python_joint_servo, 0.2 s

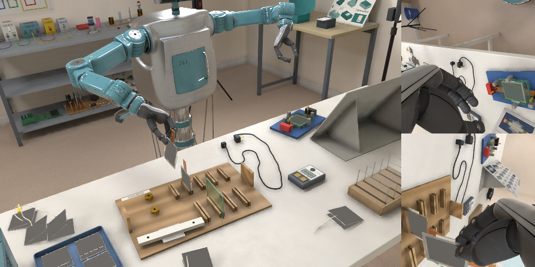R joints 65 77 -62 86 115 -40 -110, 572 -457 191, 78 -20 -59, 16 98 -13, 0, tips 15 41 125, 25 53 126, 7 54 125. L joints 90 72 -70 113 101 -63 -98, 499 279 271, 80 -2 -60, 34 84 43, 22, tips 15 -28 124, 24 -65 125, 6 -65 125. Torso joints 387. Base. Camera 1430 -988 785, -68 53 -50, 64 77 -6
right.servo_j([1.142, 1.345, -1.075, 1.504, 2.006, -0.696, -1.928])
right.gripper.move(0.000)
right.move_thumb(0.015, 0.041, 0.125)
right.move_index(0.025, 0.053, 0.126)
right.move_middle(0.007, 0.054, 0.125)
left.servo_j([1.572, 1.248, -1.226, 1.967, 1.770, -1.104, -1.702])
left.gripper.move(0.022)
left.move_thumb(0.015, -0.028, 0.124)
left.move_index(0.024, -0.065, 0.125)
left.move_middle(0.006, -0.065, 0.125)
torso.move(0.387)
base.move(0.000, 0.000, 0.000)

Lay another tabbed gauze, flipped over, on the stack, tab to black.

right.servo_j([1.261, 1.378, -1.083, 1.683, 1.782, -0.858, -1.722])
right.move_thumb(0.016, 0.052, 0.121)
right.move_index(0.023, 0.047, 0.124)
right.move_middle(0.006, 0.050, 0.123)
left.move_thumb(0.015, -0.029, 0.124)
